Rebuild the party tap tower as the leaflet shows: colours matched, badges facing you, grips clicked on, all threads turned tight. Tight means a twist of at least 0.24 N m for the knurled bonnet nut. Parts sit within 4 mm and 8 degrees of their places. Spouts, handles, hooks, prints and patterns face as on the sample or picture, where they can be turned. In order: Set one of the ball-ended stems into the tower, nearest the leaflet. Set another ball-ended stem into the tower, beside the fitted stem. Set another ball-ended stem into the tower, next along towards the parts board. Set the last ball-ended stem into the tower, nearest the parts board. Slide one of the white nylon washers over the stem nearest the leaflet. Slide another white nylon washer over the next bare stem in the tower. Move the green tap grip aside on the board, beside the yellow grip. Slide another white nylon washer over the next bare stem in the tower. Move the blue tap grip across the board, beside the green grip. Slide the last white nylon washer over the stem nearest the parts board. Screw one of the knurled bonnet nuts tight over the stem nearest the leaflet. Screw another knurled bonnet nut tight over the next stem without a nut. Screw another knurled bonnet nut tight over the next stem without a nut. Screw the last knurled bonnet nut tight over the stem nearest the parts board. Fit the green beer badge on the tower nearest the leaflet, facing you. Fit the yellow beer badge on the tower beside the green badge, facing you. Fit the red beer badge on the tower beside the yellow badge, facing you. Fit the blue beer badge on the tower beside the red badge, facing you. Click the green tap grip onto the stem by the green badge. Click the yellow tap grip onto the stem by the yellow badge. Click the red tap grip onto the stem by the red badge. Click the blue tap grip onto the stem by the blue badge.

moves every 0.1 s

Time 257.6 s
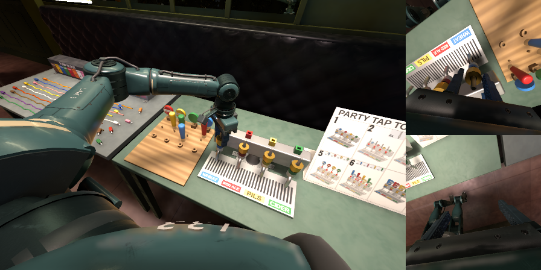C545 R613556244500600500586500449110e613512170 L515614356500600500461500592043e442548341 E532545

hold
L500500500500496500500
L500500500500477500500
L500500500500457500500e500500500
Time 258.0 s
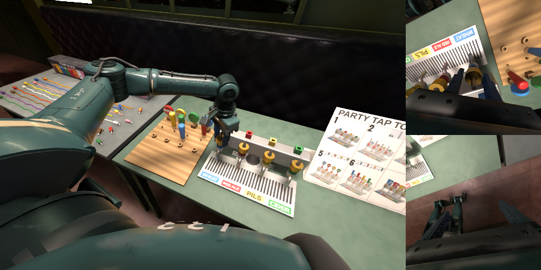C545 R613556244500600500586500449110e613512170 L515614356500600500442500581043e442548341 E532545

L500500500500446500500
L500500500500444500500
L500500500500443500500e499501500
L500500500500443500500
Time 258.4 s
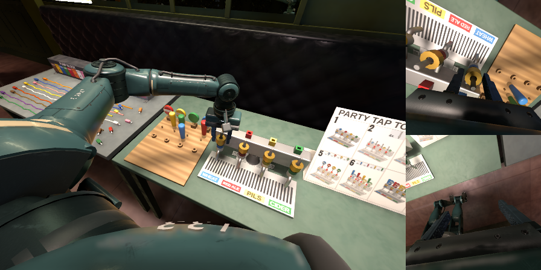C545 R613556244500600500586500449110e613512170 L515614356500600500401500513043e442548341 E532545

L500500500500444500500
L500500500500444500500e500500500
L500500500500443500500
L500499500500444500500
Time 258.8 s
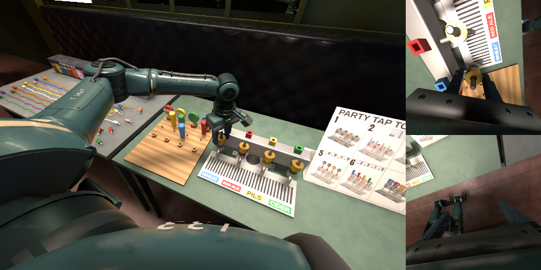C545 R613556244500600500586500449110e613512170 L515613356500600500423500436043e442549341 E532545

L500500500500444501500e501501500
L500500500500444500500
L500500500500443500500
L500500500500443500500e501501500
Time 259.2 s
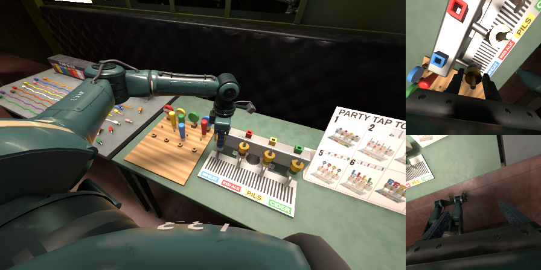C545 R613555244500600500586500449110e613512170 L515613356500600500494500400043e442550341 E532545

L500500500500443500500
L500500500500444500500
L500501500500444500500
L500500500500444500500e500500500
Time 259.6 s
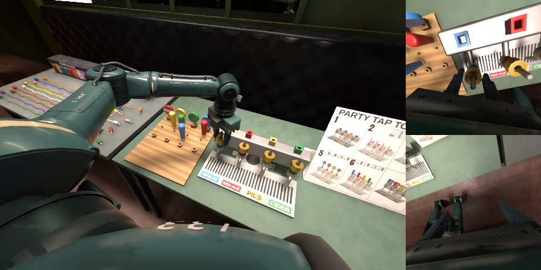C545 R613556244500600500586500449110e613512170 L515614356499600500561501421043e442551341 E532545

L500500500500443500500
L500500500500443500500
L500501500500443500500
L500500500501444500500e500500500
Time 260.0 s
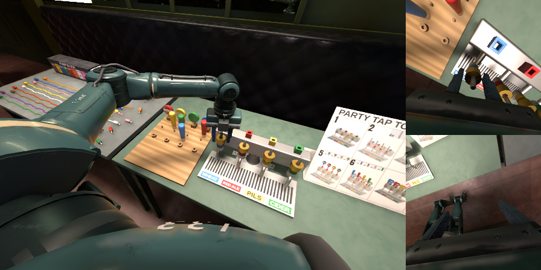C545 R613556244500600500586500449110e613512170 L515614356499600500600501502043e442552341 E532545

L500500500500444500500
L500499500500444499500
L500500500500443499500
L500500500500443500500e500501500
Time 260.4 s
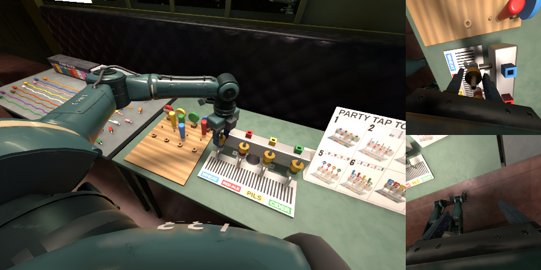C545 R613556244500600500586500449110e613512170 L515613356500600500567500575043e441553341 E532545

L500500500500444500500
L500500500500448500500
L499500500500466500500
hold
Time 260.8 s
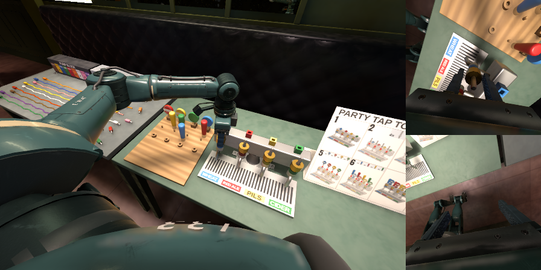C545 R613555244500600500586500449110e613512170 L514613356500600500512500599043e441554340 E532545

hold
L501500500500500500481
hold
hold
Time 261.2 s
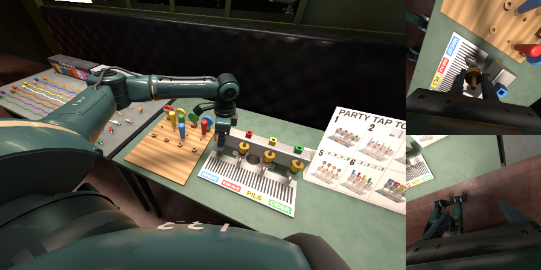C545 R613555244500600500586500449110e613512170 L515613356500600500512500599034e441554340 E532545

hold
L500500500500504500500
L500500500500523500500
L500500500500544500500e501494501
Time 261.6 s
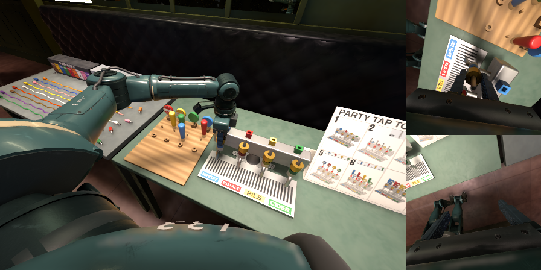C545 R613555244500600500586500449110e613512170 L515613356500600500533500594033e441554341 E532545

L500500500500555500500
L500500500500556500500
L500500500500556500500
L500500500500557500500
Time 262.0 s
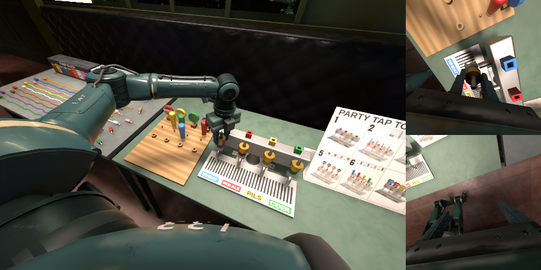C545 R613556244500600500586500449110e613512170 L515614356500600500592500540033e442553341 E532545

L500500500500557500500e501494501
L500500500500556500500
L500500500500556500500
L500500500500557500500
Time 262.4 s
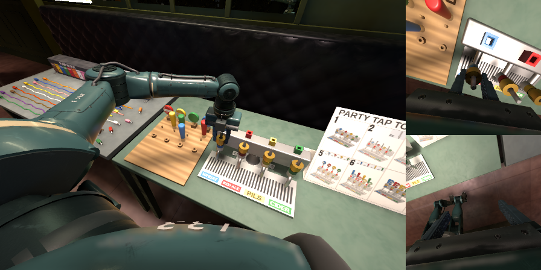C545 R613556244500600500586500449110e613512170 L515614356500600500595500470033e442551341 E532545

L500500500500557500500
L500499500500557500500
L500499500500557500500e501494501
L500499500500557500500
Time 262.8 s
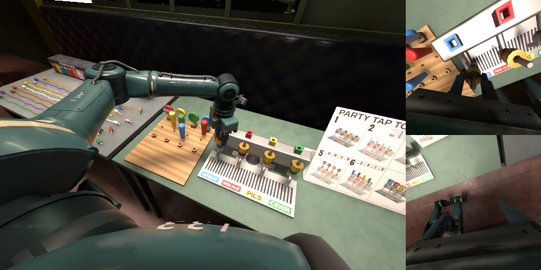C545 R613556244500600500586500449110e613512169 L515614356500600500542500409033e442550341 E532545

L500499500500556500500
L500499500500556500500
L500499500500557500500
L500499500500557500500e502495501
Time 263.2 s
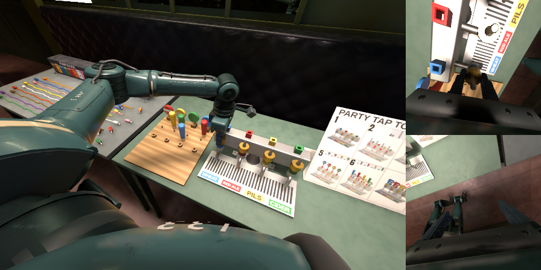C545 R613555244500600500586500449110e613512170 L515614356500600500452500412033e442550341 E532545

L500499500500557500500
L500499500500557500500
L500499500500557500500
L500499500500556500500
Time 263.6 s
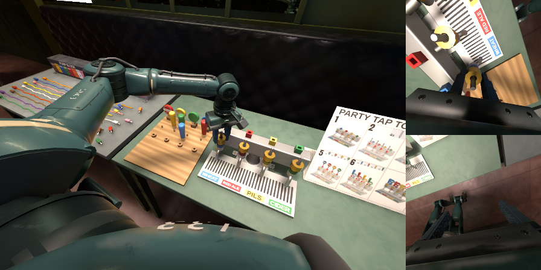C545 R613555244500600500586500449110e613512170 L515613356500600500403500475033e442549341 E532545

L500499500500556500500e500497500
L500499500500557500500
L500499500500557500500
L500499500500556500500
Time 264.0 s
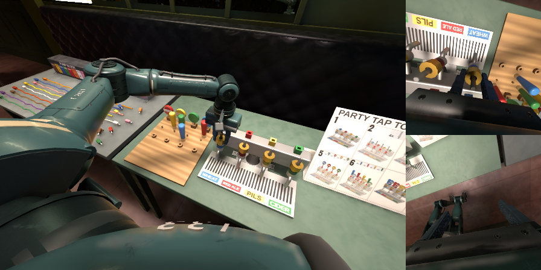C545 R613556244500600500586500449110e613512170 L515614356500600500416500554033e442549341 E532545

L500499500500556500500e502494501
L500499500500553500500
L500499500500534500500
L500499500500513500500
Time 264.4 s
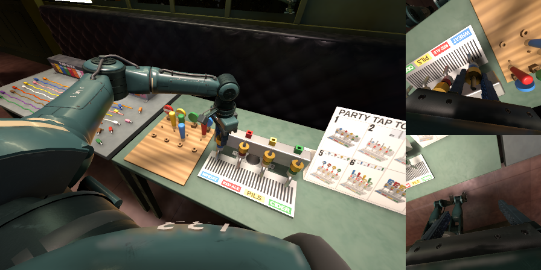C545 R613556244500600500586500449110e613512170 L515614356500600500462500592033e442547341 E532545

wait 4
L500498500
hold
hold
L500498500500500500510
L500498500500500500509
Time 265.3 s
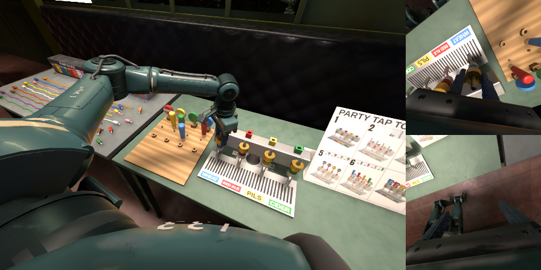C545 R613556244500600500586500449110e613512170 L515613356500600500462500593040e442547341 E532545

hold
hold
L500500500500488500500
L500500500500466500500
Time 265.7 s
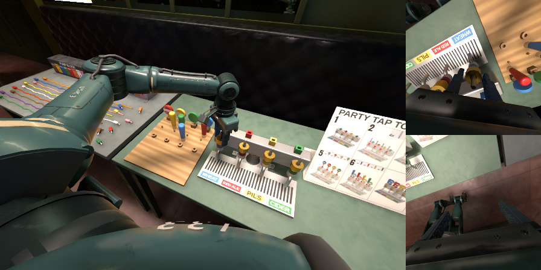C545 R613556244500600500586500449110e613512170 L515613356500600500451500587042e442547341 E532545

L500500499500450500500
L499501500500444500500
L500500500500444500500e500500500
L500500500500444500500
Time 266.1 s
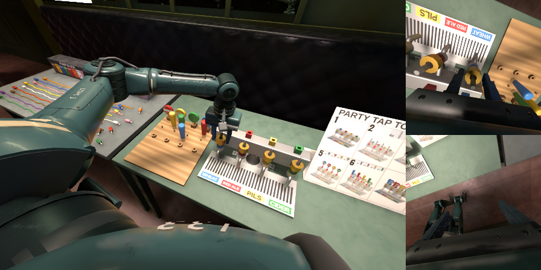C545 R613556244500600500586500449110e613512170 L515613356500600500403500525042e442548341 E532545

L500500500500444500500
L500501500500443500500e500501500
L500500500500443500500
L500499500500444500500
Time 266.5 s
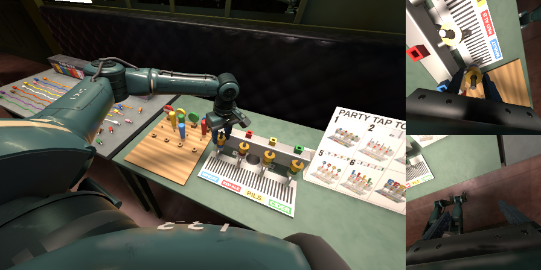C545 R613556244500600500586500449110e613512170 L515613356500600500416500446042e442549341 E532545

L500500499500444500500
L500500500500444500500e500500500
L500500500500443500500
L500500500500443500500
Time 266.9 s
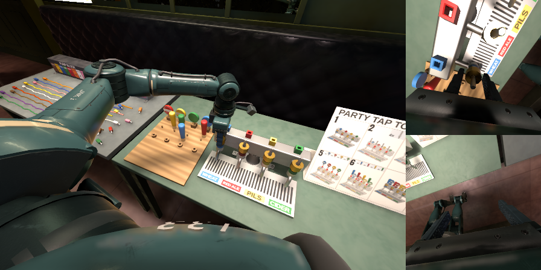C545 R613556244500600500586500449110e613512170 L515613356500600500473500404042e442549341 E532545

L500500500500444500500e501501500
L500500500500444500500
L500500500500443500500
L500501500500443500500e500501500
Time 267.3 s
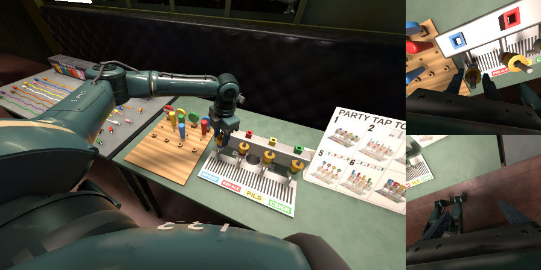C545 R613556244500600500586500449110e613512170 L515613356499600500560501420042e442550341 E532545

L500500500500444500500
L500499500500444499500
L500500500500443499500
L500500500500443500500e501501500
